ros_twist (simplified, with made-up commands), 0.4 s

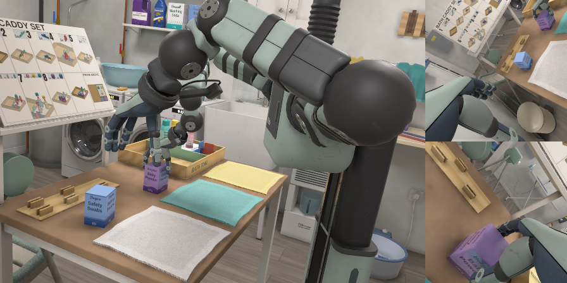R 425 -246 74, 0 -1 -100, 91 -42 1, 72, tips 12 -3 104, 20 81 105, 6 82 105, -8 34 55. L 409 276 285, 0 0 -100, -76 64 0, 81, tips 13 10 103, 18 -89 104, 3 -89 105, -11 -90 102. Base. Camera 309 889 480, -4 -97 -25, -99 1 12

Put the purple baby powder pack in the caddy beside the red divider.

right_twist: {linear: {x: 0.000, y: 0.000, z: -0.002}, angular: {x: 0.00, y: 0.00, z: 0.00}}
right_gripper: {position: 0.061}
right_thumb: {thumb_x: 0.000, thumb_y: 0.013, thumb_z: 0.000}
right_index: {index_x: 0.000, index_y: -0.015, index_z: 0.000}
right_middle: {middle_x: 0.000, middle_y: -0.013, middle_z: 0.000}
right_ring: {ring_x: 0.000, ring_y: 0.000, ring_z: 0.000}
left_twist: {linear: {x: 0.000, y: 0.000, z: 0.000}, angular: {x: 0.00, y: 0.00, z: 0.00}}
left_gripper: {position: 0.081}
left_thumb: {thumb_x: 0.000, thumb_y: 0.000, thumb_z: 0.000}
left_index: {index_x: 0.000, index_y: 0.000, index_z: 0.000}
left_middle: {middle_x: 0.000, middle_y: 0.000, middle_z: 0.000}
left_ring: {ring_x: 0.000, ring_y: 0.000, ring_z: 0.000}
cmd_vel: {linear: {x: 0.000, y: 0.000}, angular: {z: 0.000}}
